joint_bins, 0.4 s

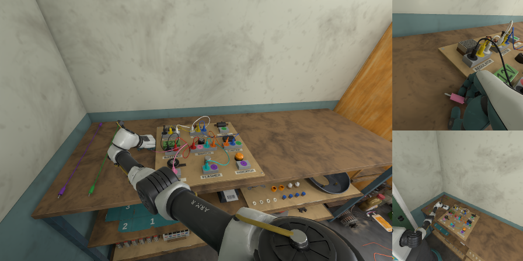R joints 62 -6 25 -45 -70 112, 717 -263 -16, 38 1 -93, 2 -100 0, 12, tips 17 28 106, 17 66 108, 6 43 74, -10 40 66, -21 39 60. Torso joints 309. Base. Head -41 34. Camera 90 -60 561, 59 -54 -59, -65 -76 4

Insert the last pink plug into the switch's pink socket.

128 128 128 128 128 128 16 128 131 128 129 124 129 128 128 128 128 128 128 128 128 128 128 128 128 128 128 128
